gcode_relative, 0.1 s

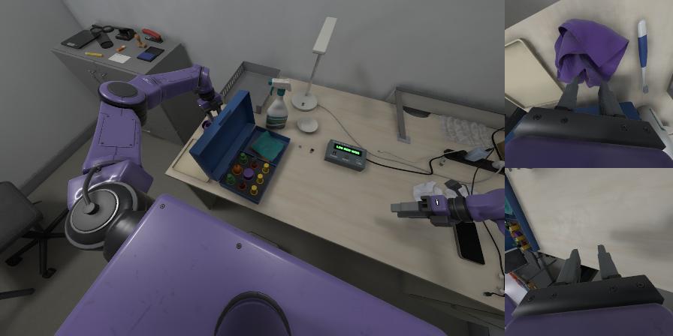R 447 -368 120, -5 53 -85, 8 -84 -53, 34. L 573 432 80, -8 -20 -98, 89 -45 2, 38. Base. Head 25 62. Camera 109 27 697, 43 20 -88, 42 -91 0

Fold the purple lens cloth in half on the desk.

T2 G91 G1 X-2.1 Y-3.5 Z-2.0 A-0.8 B0.2 C3.8 S38.4
